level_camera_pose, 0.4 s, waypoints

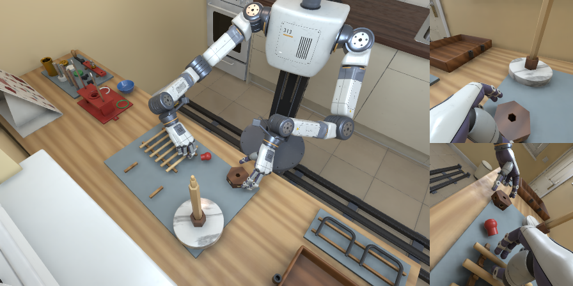R -113 810 595, -1 99 -14, 73 -9 -68, 19, tips 15 30 124, 24 64 125, 6 63 125, -10 40 66, -21 39 60. L 109 795 486, -61 79 -3, -5 0 100, 93, tips 15 7 124, 23 -100 125, 6 -100 125, -10 -40 66, -21 -39 60. Base. Camera 850, 0 78 62, 100 0 0
R472703399499599486573491432019t500500500i500500500m500500500r500500500l500500500 L527699371439579497495500600093t500500500i500500500m500500500r500500500l500500500 B500500500

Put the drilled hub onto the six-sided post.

R472704399498599486572492431019t500499501i500501500r500500499l500499500 L525703371439579497496501600093l501501500
